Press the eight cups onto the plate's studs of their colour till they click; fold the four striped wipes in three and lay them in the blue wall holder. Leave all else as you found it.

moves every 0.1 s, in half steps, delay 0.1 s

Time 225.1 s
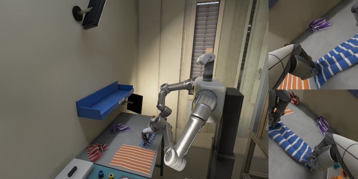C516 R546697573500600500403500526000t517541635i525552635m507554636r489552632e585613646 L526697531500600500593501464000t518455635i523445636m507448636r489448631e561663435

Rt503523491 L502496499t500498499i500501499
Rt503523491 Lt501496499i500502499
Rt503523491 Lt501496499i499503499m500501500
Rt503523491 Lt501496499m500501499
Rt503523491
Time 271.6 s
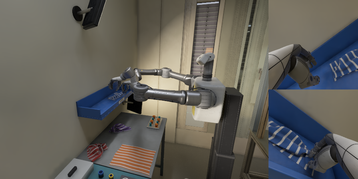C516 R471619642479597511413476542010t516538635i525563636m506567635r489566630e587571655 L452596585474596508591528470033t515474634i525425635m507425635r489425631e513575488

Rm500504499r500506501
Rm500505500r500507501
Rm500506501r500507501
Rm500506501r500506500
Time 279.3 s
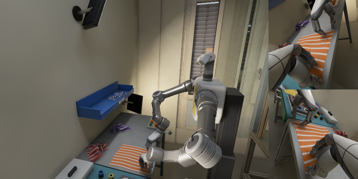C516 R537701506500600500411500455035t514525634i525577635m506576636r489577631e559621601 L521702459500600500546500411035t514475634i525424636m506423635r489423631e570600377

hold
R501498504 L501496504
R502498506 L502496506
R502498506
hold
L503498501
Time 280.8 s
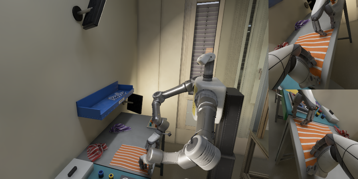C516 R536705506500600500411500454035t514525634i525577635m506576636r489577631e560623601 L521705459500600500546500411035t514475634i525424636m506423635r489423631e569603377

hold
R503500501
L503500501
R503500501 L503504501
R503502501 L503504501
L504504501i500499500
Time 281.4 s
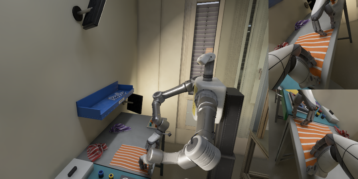C516 R536705506500600500411500454035t514525634i525577635m506576636r489577631e560623601 L521705459500600500546500411035t514475634i525425636m506423635r489423631e569603377

hold
R503502501m500501500
L502504499
Rt500499500 Li501498500
Lt500501500
hold
Rt500501500i500499500m500498500r500498500 Lt500498500i500501500m500501500r500502500
Rt501504500i500496500m500495500r500495500 Lt501496500i500504500m500504500r500504500
R503504501r500495500 Lr500504500
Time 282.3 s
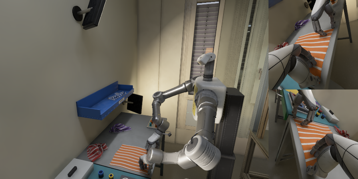C516 R536705506500600500411500454034t514526634i525576635m506576635r489576631e560623601 L521705459500600500546500411034t514474634i525424635m506424635r489424631e569603378

Rt501504500i500496500m500495500r500495500 Lt501496500i500505500m500504500r500504500
Rt501504500i500496500m500495500r500495500 L504504499t501496500i500505500m500504500r500504500
R503502503i500495500m500495500r500495500 Li499506500m500504500r500504500
Rt501504500i500495500m500495500r500495500 Lt501496500i499506499m500504500r500504500
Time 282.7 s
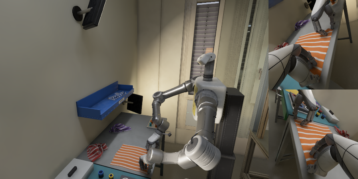C516 R536705506500600500411500454025t515530634i525573635m506570635r489569631e560623601 L521705459500600501546501411025t515470634i526427636m506430635r489429631e569603378

Rt501504500i500494500m500495500r500495500 L503504497498502501500i499501499m500504500r500504500
Ri499493499m500495500r500495500 Lt501496500m500504500r500504500
Rt501504500i499498499m500495500r500495500 Li500501500m500504500r500504500
Rm500495500r500495500 L502504499t501497500i500500501m500504500r500504500
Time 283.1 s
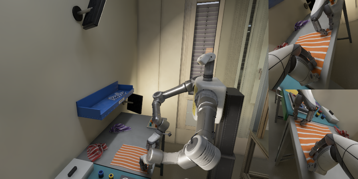C516 R536705506500600499411500454016t516534634i525570636m506564635r489563631e560623601 L521705459500600500545501411019t516466634i525427635m506435635r489434631e569603378

Rt501504500m500495500r500495500 Lt501497500m500504500r500505500
Rt501504500m500495500r500495500 Lt501496500m500504500r500505500
R501504502m500494500r500495500 Li500499499m500505500r500505500
Rt501504500i500501500m500499499r500495500 Lt501497500m500505500r500505500
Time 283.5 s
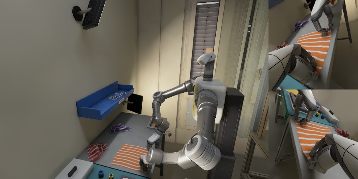C516 R536705506500600500411500454009t517539634i525570635m507559636r489556632e560623601 L521705459500600501545501411012t517462634i525428636m506440635r489440631e569603378

R503502503r500496500 Lt501497500i500499500m500505500r500505500
R503502503t501504500m500501500 Lt501497500m500505500r500505500
Rt501504500 Lt501496500i500499500m500505500r500504500
Lm500501500
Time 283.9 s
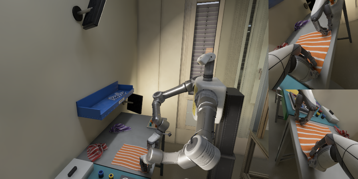C516 R536705506500600500411500454006t517543634i525571635m507558635r489552632e560623601 L521705460499600500545501411007t517459634i525427635m506444636r489447631e569603378

R501504502t501504500 Lt501496500m500499500
Lt501496500
Rt501504500 Lt501496500
Rt501504500r500502500 Lt501496500
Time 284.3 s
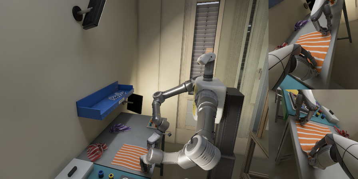C516 R536705506500600500411500454003t518546635i525571635m507559635r489552632e560623601 L521705459499600500545500411004t518455634i525426635m507444636r489448631e569603378

Rt501508497i500496499m500497499r500507500 Lt501495500
R501504502t502516493i499491497m499494497 Lt501492497i499504499m500503498r500492500
Rt502521491i499488497m499492497 Lt502484493i499509498m500506497r500493500
R503502501t502520491 Lt502480490i499512497m499509496
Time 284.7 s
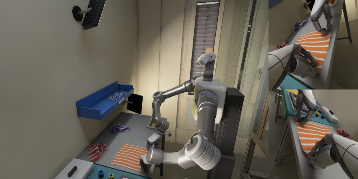C516 R536705506500600500411500454000t518548634i524567634m506559635r489558631e560623601 L521705459500600500545500411000t518451634i525428635m507444635r489444631e569603378

Rt502520491i499492498m500492497 Lt501483492m499508497
Rt502520492 Lt501488495
R503504503t502520492 L504502499t500489495
Rt502520492 L503504497t498508504i500498502m500501501r500503500
Rt502520491 Lt499507504i500500502m500502502r500505500
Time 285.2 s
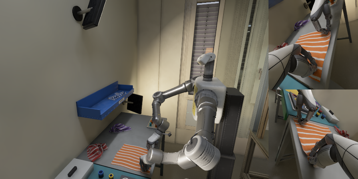C516 R536705506500600500411500454000t518549634i524566634m506559635r489559632e560623601 L521706460500600500545500411000t520443631i525433634m506447634r489441631e569603378

Rt502520491 L503506497i500501501m500498501r500505500
Rt502520491 Li500503500r500505500
Rt502519491 L503506497i500504500
Rt502519491
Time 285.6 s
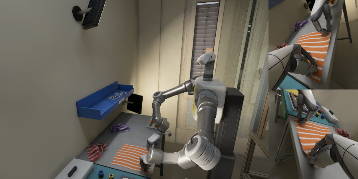C516 R536705506500600500411500454000t518549634i524567634m507559635r489559632e560623601 L521705460499600501545501411000t519447634i525434635m506447635r489448632e569603378

Rt502520491 Lt500498499i500502499m500501500r500497500
Rt502520491 Lt501489496i499506498m500503499
Rt502520491 Lt502482492i499511496m500505497
Rt502520491 Lt501483492m500505497
Rt502520491 Lt501484492i498511496
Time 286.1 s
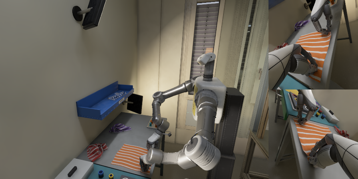C516 R536705506500600500411500454000t518549634i524566634m506559635r489559632e560623601 L521705460499600501545501411000t520443633i525434635m506448634r489445632e569603378

Rt502520491 Lt501485493
Rt502520491 Lt501485493
R501500504t502520492 L503502497t501485493
R501492504t502520492 L501492497497498499500t501485493
R497480505502502499500t502520492 L497480499t501485493
R496464506t502520491 L494464502498498501500t501485493
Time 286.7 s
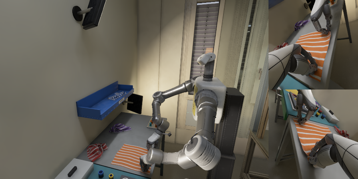C516 R536705506500600500411500454000t518549634i524566634m507559636r489559632e559623601 L521705459500600500545500411000t520443632i525434635m506449634r489445632e569603377

R496454506500502500500t502519491i499492497r500499500 L495454504t501485493
R494452506t502519491 L495450504500498500500t501485493
R494454506500502500500t502518492 L495454504500498500500t501488493m500502498r500499500
R495466504t502518492 L496466501t501498497i500506498m500500499
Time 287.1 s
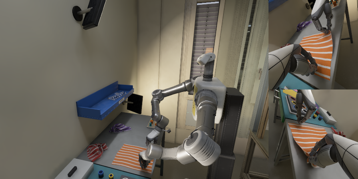C516 R535697507500600500411500455000t519550634i524566634m507559636r489558632e557617602 L519697459500600500546500411000t520443632i525434635m506449634r489445632e568596377

R499478503t502518492i499492498 L498478501498498501500t499507500i500501500m500497501
R501490502t502518492 Lt499507501
Rt502518492
R503498501t502518492
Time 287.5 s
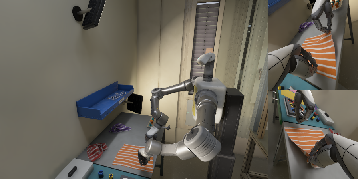C516 R533692508500600500410501456000t519550634i524566634m507559636r489558632e556614603 L518692459500600499548499412000t519447632i525434635m506449633r489444632e568592376

Rt502518492 L503498501
Rt502518492 L505498503t499504501m500497502
R502500499t502518492 L511504507502500499500t498511502i500498500m500491503r500494500
R499502498t502518492 L516512511502502499500t496522502i500493500m500485502r500485500
R499506496501498502500t502518492 L524520515503502501500t495527502i500490501m500474504r500480500
R498506494t502518492 L528526520503502501500m500482500r500486500
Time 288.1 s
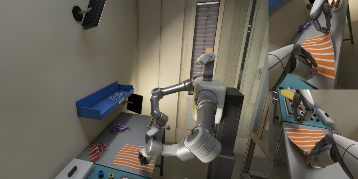C516 R533692508501600500410501456000t519550634i524566634m507559636r489558632e556614603 L520693461500600500547500412005t517457633i525432635m506441635r489438632e568593376

R500506494t502518492 L530530520504502501500i500496500r500492500
R501506496t502518492 L527532516503502501500
R499508496t502518492 L519530513503502501500r500499500
R499506498t502518492 L514528510
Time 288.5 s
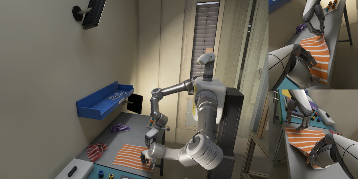C516 R532694506500600501411500455000t519550634i524566634m507559636r489558632e556614601 L525699464500600502546502411036t514476634i525424635m506423635r489423632e571602376

R501504497t502518492 L508522506t500499500
Rt502518492 L506514504
Rt502518492 L504506501
Rt502518492
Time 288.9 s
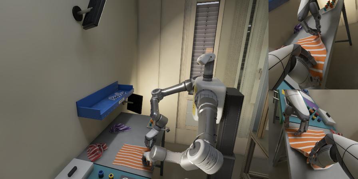C516 R532695505500600501411500455000t519550634i524566634m507559636r489558632e556615600 L526704466500600503545503411036t514475634i525424635m506423635r489423632e572607377

Rt502518492
Rt502518492
Rt502518492
Rt502518492 L503500501
Rt502518492
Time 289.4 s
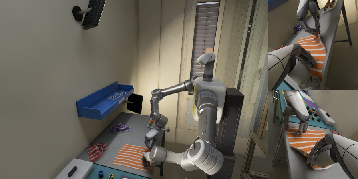C516 R532695506500600501411500455000t519550634i524566634m507559636r489558632e556615600 L526705465500600503545503411035t514475634i525424635m506423635r489423632e573608377

Rt502518492 L503502501
Rt502518492
Rt502518492
Rt502518492
Rt502518492 L503500501t500500501
Rt502518492
Rt502518492
Rt502518492
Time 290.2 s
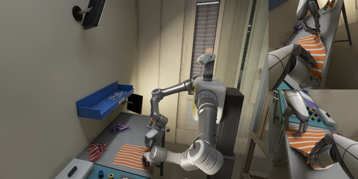C516 R532695506500600501411500455000t519550634i524566634m507559636r489558632e556615600 L526705465500600502545502411035t514475634i525424635m506423635r489423632e572608377

Rt502518492 Lt500497500i500502500m500502500r500503500
Rt502518492 Lt501494500i500505500m500505500r500506500
Rt502518492 Li500505500
Rt502518492 Lt501494500i500505500m500505500r500506500
Rt502518492 Lt501495500i500505500m500505500r500506500
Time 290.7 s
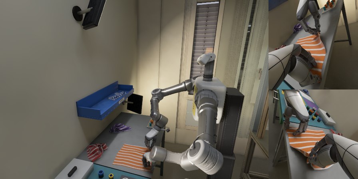C516 R532695506500600501411500455000t519550634i524566634m507559636r489558632e556615600 L526705465500600502545502411026t515470635i525429635m506428635r489428632e572608377

Rt502518492 Lt501495500i500505500m500505500r500506500
Rt502518492 Lt501495500i500505500m500505500r500506500
Rt502518492 Lt501495500i500505500m500505500r500506500
Rt502518492 L503502501t501495500i500505500m500505500r500506500
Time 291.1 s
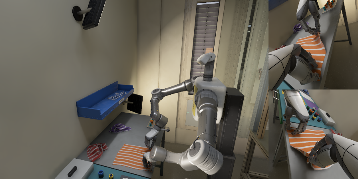C516 R532695506500600501411500455000t519550634i524566634m507559636r489558632e556615600 L526705465500600502545502411014t516465635i525435636m506434635r489436632e572608377

Rt502518492 Lt501495500i500506500m500505500r500506500
Rt502518492 Lt501495500i500506500m500505500r500506500
Rt502518492 Lt501495500i500506500m500505500r500506499
Rt502518492 Lt501495500i500507500m500505500r500506499
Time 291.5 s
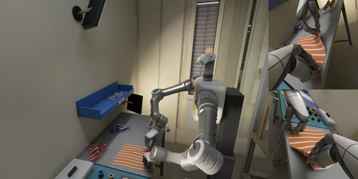C516 R532695506500600501411500455000t519550634i524566634m507559636r489558632e556615600 L526705465500600503545503411002t517459635i525441636m506440635r489444632e572608377

Rt502518492 L503502501t501494500i500507499m500505500
Rt502518492 Lt501494500m500505500r500502500
Rt502518492 Lt501495499i499502499m500501499
Rt502518492 Lt501488496i498507497m500503498
